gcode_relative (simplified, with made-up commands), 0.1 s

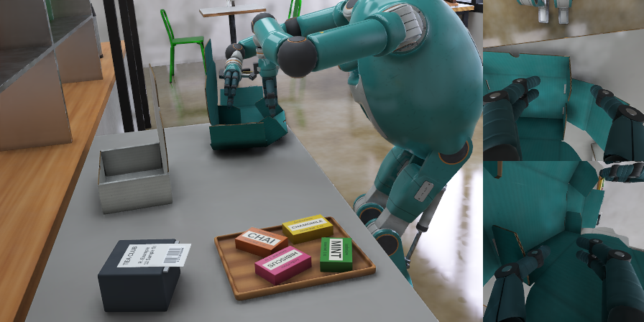R 539 -75 106, 9 87 -48, -12 49 87, 39, tips 0 -29 145, 12 27 147, -12 27 147. L 406 119 123, -3 -1 -100, 1 100 -1, 79, tips 0 51 146, 12 -43 145, -12 -47 147. Base. Camera 443 1693 550, 4 -93 -35, -100 -1 -8

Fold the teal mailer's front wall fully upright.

T1 G91 G1 X0.0 Y0.0 Z0.0 A0.0 B0.0 C0.0 S43.6
T2 G91 G1 X-3.1 Y3.2 Z-1.3 A-0.1 B0.4 C-0.1 S70.8
T2 M100 (thumb) 0.0 -1.2 -1.0
T2 M100 (index) 0.0 1.0 -1.9
T2 M100 (middle) 0.0 1.6 -3.0
